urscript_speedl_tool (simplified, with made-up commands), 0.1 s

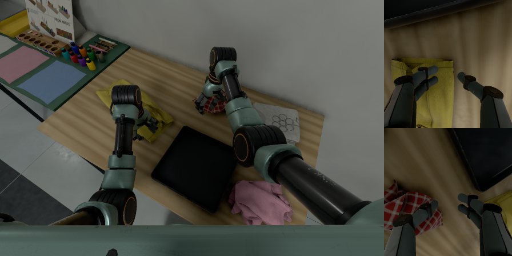R 64 609 488, -15 98 -9, -83 -18 -52, 37, tips 0 -28 146, 12 26 147, -12 26 147. L -188 650 387, 4 100 4, -67 6 -74, 36, tips 0 27 146, 12 -27 147, -12 -27 147. Base. Head 0 57. Camera 1499, 0 84 54, 100 0 0

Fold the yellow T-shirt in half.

right: speedl(in_tool([0.000, 0.000, 0.000, 0.00, 0.00, 0.00]), a=5)
right: rq_move(181)
right: set_thumb([0.000, 0.000, 0.000])
right: set_index([0.000, 0.000, 0.000])
right: set_middle([0.000, 0.000, 0.000])
left: speedl(in_tool([0.007, -0.029, 0.062, 0.00, 0.00, 0.00]), a=5)
left: rq_move(181)
left: set_thumb([0.000, 0.000, 0.000])
left: set_index([0.000, 0.000, 0.000])
left: set_middle([0.000, 0.000, 0.000])
set_base([0.000, 0.000, 0.00])
set_head([0.00, 0.00])
